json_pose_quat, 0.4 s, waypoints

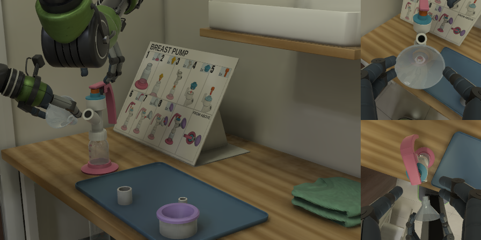R 542 116 1052, -5 12 -99, 13 -98 -13, 59, tips 0 -39 146, 12 38 147, -12 37 147. L 402 97 991, 80 18 -57, 22 -98 1, 72, tips 0 44 145, 12 -46 147, -12 -45 146. Base. Camera -460 -938 1334, 75 60 -27, 62 -79 -2
{"right": {"position": [0.542, 0.116, 1.052], "rotation": [0.062, -0.996, -0.067, 0.022], "gripper": 0.059, "thumb": [0.000, -0.039, 0.146], "index": [0.012, 0.038, 0.147], "middle": [-0.012, 0.037, 0.147]}, "left": {"position": [0.402, 0.097, 0.991], "rotation": [0.048, -0.882, -0.100, -0.459], "gripper": 0.072, "thumb": [0.000, 0.044, 0.145], "index": [0.012, -0.046, 0.147], "middle": [-0.012, -0.045, 0.146]}, "base": [0.000, 0.000, 0.000]}

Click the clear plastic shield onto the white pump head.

{"right": {"position": [0.546, 0.135, 1.048], "rotation": [0.001, -0.993, -0.119, 0.002], "gripper": 0.060, "middle": [-0.012, 0.038, 0.147]}, "left": {"position": [0.408, 0.102, 0.990], "rotation": [0.055, -0.879, -0.105, -0.462], "gripper": 0.058, "thumb": [0.000, 0.033, 0.144], "index": [0.012, -0.037, 0.146], "middle": [-0.012, -0.036, 0.146]}}
